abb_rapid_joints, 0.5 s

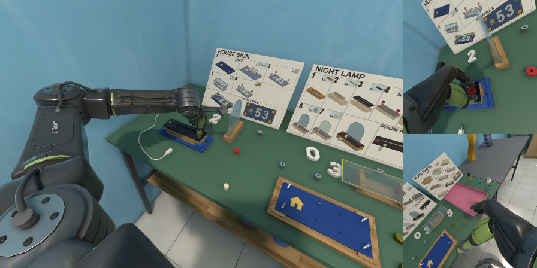R joints 78 115 -37 138 -83 75 -65, 322 -364 1107, 55 52 -65, 47 -84 -27, 96, tips 15 -12 123, 21 106 124, 4 106 125, -13 107 122, -28 104 102. L joints 91 72 -99 108 52 -68 73, 501 392 849, -1 0 -100, -89 -45 0, 17, tips 17 -29 124, 24 -60 125, 7 -62 125, -10 -40 62, -21 -39 56. Torso joints 331. Base. Head 39 41. Camera 85 52 1308, 59 47 -66, 63 -78 0
T_ROB_R: MoveAbsJ [77.9,114.7,-37.1,138.3,-82.6,75.4,-65.0], vmax, fine, tool0;
T_ROB_R: g_MoveTo 96.0;
T_ROB_R: Set_thumb [14.9,-12.0,123.1];
T_ROB_R: Set_index [21.1,105.6,124.2];
T_ROB_R: Set_middle [3.9,106.3,125.3];
T_ROB_R: Set_ring [-12.6,106.7,121.6];
T_ROB_R: Set_little [-28.2,104.4,102.2];
T_ROB_L: MoveAbsJ [90.6,71.9,-99.0,108.3,52.2,-67.9,72.5], vmax, fine, tool0;
T_ROB_L: g_MoveTo 16.5;
T_ROB_L: Set_thumb [16.6,-29.2,124.4];
T_ROB_L: Set_index [23.7,-59.6,125.4];
T_ROB_L: Set_middle [6.5,-61.9,125.2];
T_ROB_L: Set_ring [-10.2,-40.3,62.0];
T_ROB_L: Set_little [-20.8,-39.3,55.7];
Set_torso [331.3];
Set_base [0.0,0.0,0.0];
Set_head [38.8,41.3];

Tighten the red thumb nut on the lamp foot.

T_ROB_R: MoveAbsJ [77.9,114.6,-36.9,138.3,-82.6,75.5,-65.0], vmax, fine, tool0;
T_ROB_L: MoveAbsJ [88.9,77.5,-96.6,98.3,86.1,-45.4,3.3], vmax, fine, tool0;
T_ROB_L: g_MoveTo 1.3;
T_ROB_L: Set_thumb [15.6,-43.3,120.3];
T_ROB_L: Set_index [22.7,-53.1,123.4];
T_ROB_L: Set_middle [6.0,-56.5,123.1];
T_ROB_L: Set_ring [-10.1,-41.4,57.8];
T_ROB_L: Set_little [-21.0,-40.2,51.9];
Set_base [-0.1,0.2,0.0];
